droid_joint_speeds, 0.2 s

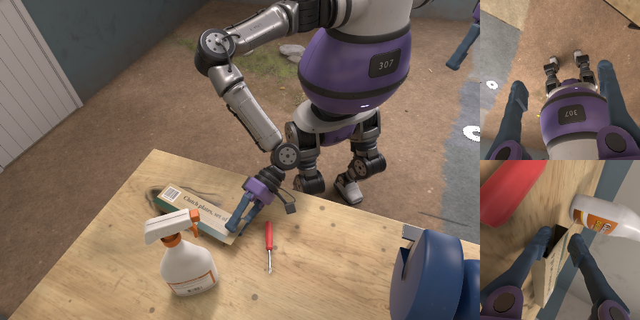R joints 97 71 -130 95 -161 73 32, 516 -646 32, 43 -80 -42, 16 -40 90, 26. L joints 114 6 -86 80 -68 100 -104, 444 -24 282, 0 0 -100, 0 -100 0, 100. Torso joints 256. Camera 872 -696 666, -65 15 -74, 31 95 -9

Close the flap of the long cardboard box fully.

[0.04, -0.03, 0.05, -0.01, 0.07, -0.19, -0.18, 0.74, 0.00, 0.00, 0.00, 0.00, 0.00, 0.00, 0.00, 0.00, 0.000]
